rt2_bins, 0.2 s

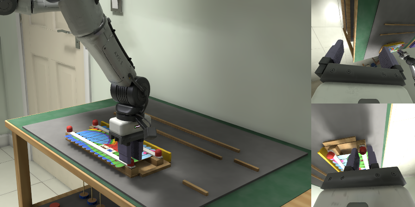R 79 -438 63, 0 0 -100, -96 -28 0, 24. L 223 329 236, 10 -38 -92, 22 -89 40, 94. Base. Camera -268 -1322 492, 41 87 -29, 91 -42 1

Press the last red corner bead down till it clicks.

0 128 128 124 128 128 128 190 128 128 128 128 128 128 0 128 128 128
